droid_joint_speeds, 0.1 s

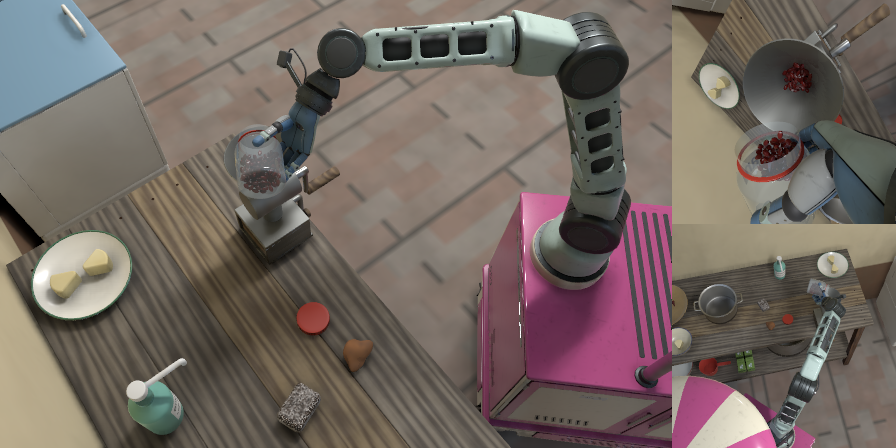R joints 19 17 31 77 38 54 119, 956 113 358, 57 82 2, -1 4 -100, 74, tips 13 -2 105, 18 86 105, 3 82 106, -11 80 102, -23 81 90. Camera 751 694 1168, 7 -50 -86, -99 -12 -1

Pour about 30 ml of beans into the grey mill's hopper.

[-0.13, -0.01, -0.07, -0.07, -0.27, -0.01, 0.08, 0.27, 0.000, 0.000, 0.000, 0.000, 0.000, 0.000, 0.000, 0.000, 0.000, 0.000, 0.000, 0.000, 0.000, 0.000, 0.000]
